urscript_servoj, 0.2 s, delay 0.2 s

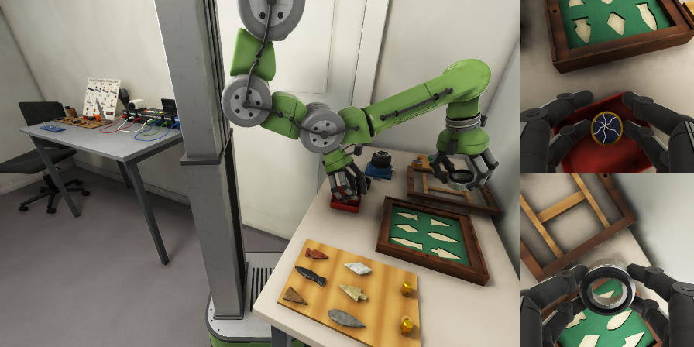R joints -3 -18 71 59 143 113 -157, 567 -175 133, 34 2 -94, 51 -84 17, 39, tips 19 -27 146, 18 28 146, -18 28 146, -18 -27 146. L joints -54 -43 47 94 153 72 -100, 332 -106 39, 43 -43 -79, -70 -71 0, 30, tips 18 23 147, 18 -23 147, -18 -24 147, -18 24 147. Torso joints 752. Base. Camera 78 -710 459, -5 87 -49, 100 3 -4
servoj([-0.0463, -0.3080, 1.2448, 1.0242, 2.4945, 1.9753, -2.7421]) # right
rq_move(176) # right
set_thumb([0.019, -0.027, 0.146]) # right
set_index([0.018, 0.028, 0.146]) # right
set_middle([-0.018, 0.028, 0.146]) # right
set_ring([-0.018, -0.027, 0.146]) # right
servoj([-0.9424, -0.7454, 0.8231, 1.6408, 2.6770, 1.2646, -1.7371]) # left
rq_move(195) # left
set_thumb([0.018, 0.023, 0.147]) # left
set_index([0.018, -0.023, 0.147]) # left
set_middle([-0.018, -0.024, 0.147]) # left
set_ring([-0.018, 0.024, 0.147]) # left
set_torso([0.752])
set_base([0.000, 0.000, 0.0000])

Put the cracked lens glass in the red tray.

rq_move(207) # right
set_thumb([0.018, -0.006, 0.139]) # right
set_index([0.020, -0.004, 0.133]) # right
set_middle([-0.016, -0.003, 0.134]) # right
set_ring([-0.016, 0.004, 0.134]) # right
servoj([-0.9420, -0.7425, 0.8132, 1.6350, 2.6824, 1.2482, -1.7300]) # left
rq_move(186) # left
set_thumb([0.018, 0.026, 0.147]) # left
set_index([0.018, -0.026, 0.147]) # left
set_middle([-0.018, -0.014, 0.144]) # left
set_ring([-0.018, 0.014, 0.144]) # left
